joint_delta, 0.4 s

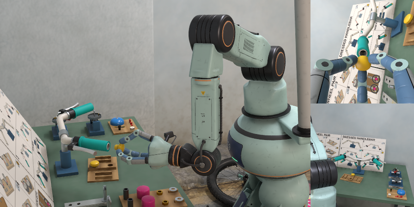R joints -46 55 114 -106 94 8, 474 191 152, 88 -48 0, 13 22 -97, 23, tips 0 -18 146, 18 10 146, -16 10 145. Torso joints 289. Base. Camera 575 1472 733, -15 -93 -33, -99 16 -1

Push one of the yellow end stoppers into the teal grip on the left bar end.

R516500493484495494485t500527483i466481475m532481475 B500500500
